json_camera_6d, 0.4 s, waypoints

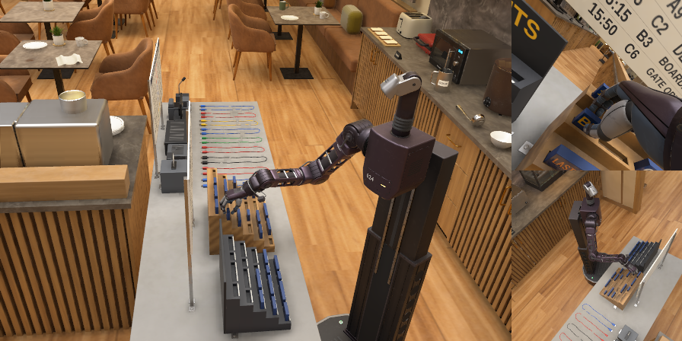R -110 164 1908, -31 82 48, -94 -21 -26, 20, tips 13 23 105, 20 55 105, 5 56 106, -8 34 55, -18 32 50. Base. Camera 1379, 4 -84 -54
{"arm": {"position": [-0.110, 0.164, 1.908], "rotation": [0.111, 0.537, -0.836, -0.944, -0.205, -0.257], "gripper": 0.020, "thumb": [0.013, 0.023, 0.105], "index": [0.020, 0.055, 0.105], "middle": [0.005, 0.056, 0.106], "ring": [-0.008, 0.034, 0.055], "little": [-0.018, 0.032, 0.050]}, "base": [0.000, 0.000, 0.000]}

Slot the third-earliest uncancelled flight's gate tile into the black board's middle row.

{"arm": {"position": [-0.110, 0.169, 1.911], "rotation": [0.110, 0.538, -0.836, -0.945, -0.206, -0.256], "gripper": 0.020, "thumb": [0.013, 0.023, 0.105], "index": [0.020, 0.056, 0.105], "middle": [0.005, 0.056, 0.106], "ring": [-0.008, 0.034, 0.055], "little": [-0.018, 0.032, 0.049]}, "base": [0.000, 0.000, 0.000]}
